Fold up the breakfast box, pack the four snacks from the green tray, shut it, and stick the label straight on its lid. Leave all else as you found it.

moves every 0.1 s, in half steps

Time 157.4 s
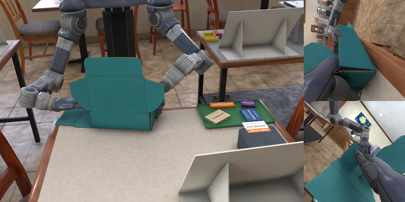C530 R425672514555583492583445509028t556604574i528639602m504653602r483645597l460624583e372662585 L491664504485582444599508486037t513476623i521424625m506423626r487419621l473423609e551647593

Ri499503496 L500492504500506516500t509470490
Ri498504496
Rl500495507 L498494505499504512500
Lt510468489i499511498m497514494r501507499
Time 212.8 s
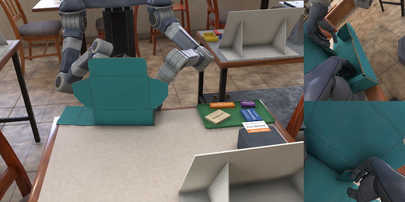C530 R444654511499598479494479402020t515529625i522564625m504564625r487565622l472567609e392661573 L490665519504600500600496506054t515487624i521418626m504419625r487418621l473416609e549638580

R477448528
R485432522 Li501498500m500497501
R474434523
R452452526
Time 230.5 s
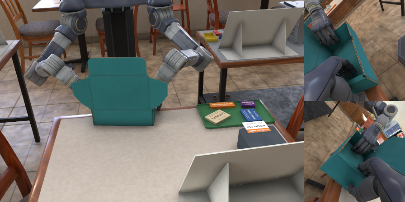C530 R437660513518597483598481498009t516538622i521562625m504562625r488563621l472562609e361647574 L490665519504600500600496506053t515487624i521419625m504420625r487418621l473416609e548638580

R499490498498500488500
R501492502498498492500t502525488m500492497r500497499l500497500
R501492502500500496500t502525488i499488496 Lm500498500
Rt502527487i499487495m500492497l501496499 Li502500500
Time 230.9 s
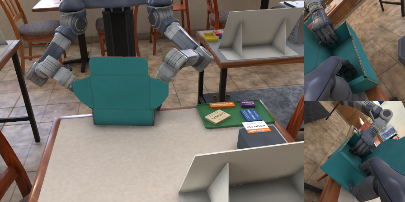C530 R437660513523596482597477499004t516540622i521559624m504559624r487561621l472562610e361649576 L490665518504600500600496506053t515487624i521420626m504419625r487418621l473416609e548638580

Rt503528486i499486495m500491497l501495499
Rt503530484i500485494m500490496r500497499
Ri500484494 Li501500501m500498501
hold
Ri498485494l501495499
R504500503488502504500t501523489i498489496m501493497r501498500
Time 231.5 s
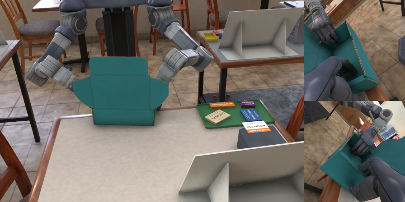C530 R437660513523596482597477499004t516540622i522558625m504558625r487560621l472562610e361649576 L490665518504600500600496507053t515487624i521419625m504419625r487418621l473416609e548638580

R504504507477504512500t501518492i499492497m501494497r501499500 Li501500501
R505506509469504514500t500515494i500494498m501495498
R505508509464504513500t499512496i500496499m500496499r500499500e491518530
R505508509463504511500t499510496i500497499
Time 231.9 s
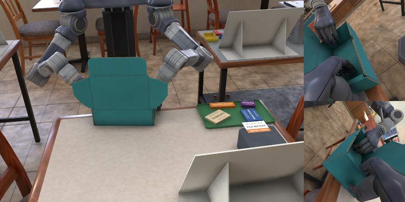C530 R437661513513592462599486501005t516539623i521558625m504559625r488560621l472560609e359651580 L490665518505600500600495507054t515487624i521419626m504418625r487418621l473416609e548638580

R505510509465506510500t499509497i500498499m500497498
R504512507465504507500m500497498l501498500 Li501500500
R504512507466500505500t500508497
R503512505470500503500t501508498i500499500 Lm499499500
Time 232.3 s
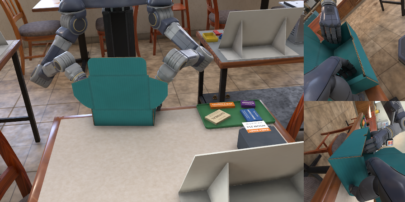C530 R437661514507579439600492501005t514538623i521559625m504559625r488560621l472560610e360658590 L490665518505600500600495507054t515487624i521419625m504418625r487418621l473416609e548638580

R503514505471500502500l501497499
R503516505480500501500
R502522504
R501530502m500498499
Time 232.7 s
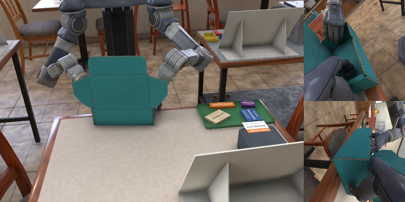C530 R438662514506570429600492501006t514538623i521559625m504558625r488560621l472559609e363663597 L490665519505600500600495507054t515487624i521419625m504418625r487418621l473416609e548638580

R501534502t502508497i500496498l501499500
R500536500i500496499
R500536500 Lm500500501
R500536500
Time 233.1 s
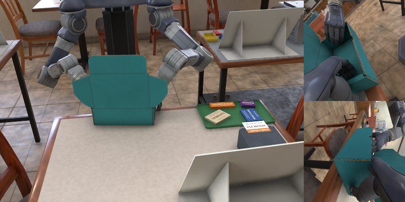C530 R438663514506571430600492500006t512537623i521558624m504558624r488559621l472559610e363663597 L490665519504600499600496507054t515487624i521418625m504418625r487418621l473416609e548638580

R499536498
hold
Li502500501m500500501
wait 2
R499526498 L504516503
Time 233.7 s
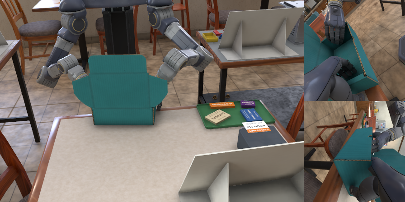C530 R438663515506572430600491500006t511537623i521557625m504558624r488559621l472559610e363663597 L490665519504600499600496507054t515487624i521419626m504418625r487418621l473416609e548638580

R499518498 L504512503m500501501
R499512498 L504510503
R499508498 L502508504i502501500
R498508496491492500500 L502508508502498495500
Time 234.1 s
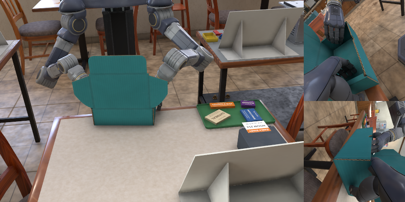C530 R438662514506572430600493501006t513537623i521557625m504558624r488559621l473559610e363662596 L490665519505600500600495506054t515487624i522418626m504418626r487418621l473416609e548638580

R498508496493488499500 L501508515502492495500
R497510495494486501500t501509498 L500508521500488496500i500501500
R496510493494482501500 L499508523500486496500
R495510491496482500500 L498508522501486497500
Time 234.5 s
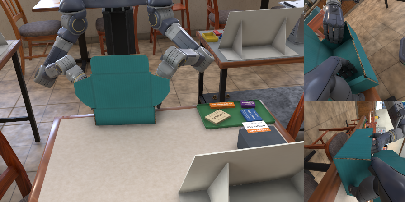C530 R438662514512570430599493510006t515537624i521557625m504558624r488559621l473559610e360660595 L490665522507600500599494514053t515487624i523419626m504419626r487418621l473416609e550640583

R494510489497484499500t500509497 L497508520501486497500i499500499
Rt499509497e492492502 L498508513i499499499
Li498499499
Li499499500
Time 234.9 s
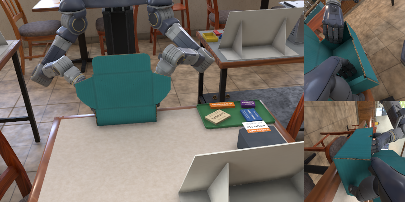C530 R439662513516570431599493516006t515537624i521558625m504558624r488559621l473559610e359658593 L489665525507600500598494520053t515487624i522419625m504419625r487418621l473416609e551642586

hold
Rt498508497 B501500500
B509500500
B521500500
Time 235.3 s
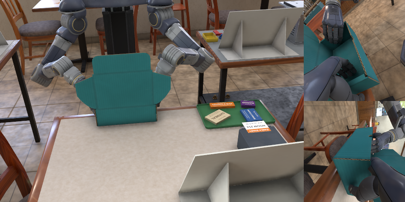C530 R438662512516570431599493516006t514537623i521558625m504558625r488559621l473559610e359658592 L489665524507600500598493520054t515487624i521419625m504419625r487418621l473416609e551642584

Rt498509497m500497499l500498499 B532500500
L502508492502498499500 B535500501
B528500501
R497510499496498500500i500496499l500499500 B514500500
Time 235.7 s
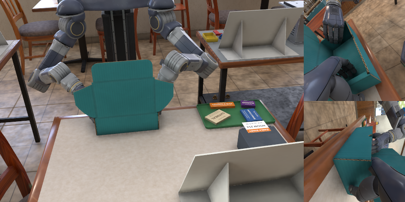C530 R440662497517571431598492517006t514537623i521558625m504558624r488559621l473559609e360658578 L491665509506600501598494521052t515487624i521419625m505421625r487418621l473416609e552642571

Rt498509497 Li500500501m499498501
Lm499497501
hold
R499510498
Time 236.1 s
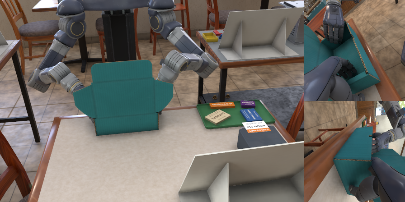C530 R440662497517570431598492516006t513537624i521557625m504558625r488559621l473559610e360658578 L491665510506600501598494521053t515487624i521418626m504419626r487418621l473416609e552642570

hold
Lm500498500
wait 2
R500496500500500500500t498506498i500498499m500498499 L500452500500500500500t500507500i500493500m501491500r500494500l500494500
R500492500t500501500i500499500m500499500l500499500 L500406500t500512500i500486499m501484499r500488500l500491499
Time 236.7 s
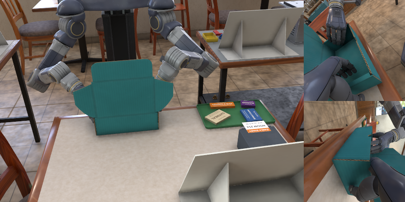C530 R440662497517571432598493516006t513537624i521557625m504558625r488559621l473559610e360657577 L491658509506600501598494521060t515490624i521415626m504414626r487415621l473413609e552640569

R500492500505498502500t500499500i500501500m500501500r500501500l500501500 L503388501499496498500i500488499m500489499
R501494502516496505500t500498500i500503500m500503500r500503500l500503500 L509398504499490498500t500507500i500494500m500495500l500495498e514442475
R503492501527500508500t500497500i500504500m500504500r500505500 L522432507498480501500m500501500l500497499
R502484499533504510500t500494500i500507500m500507500r500507500l500508500 L535470506498468501500
